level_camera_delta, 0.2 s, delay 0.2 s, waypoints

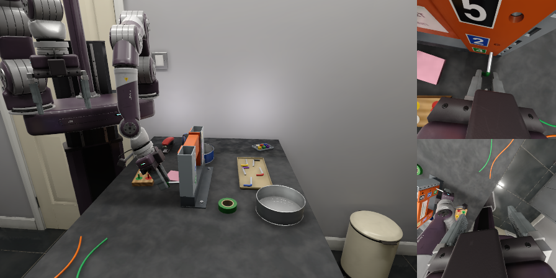R -365 132 604, 0 100 0, -83 0 -57, 94. L -155 431 725, 44 90 -5, -11 0 -99, 23. Base. Camera 501, 0 35 94, 100 1 0

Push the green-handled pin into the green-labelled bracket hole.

R499500500 L501500500500500500509 B500500500
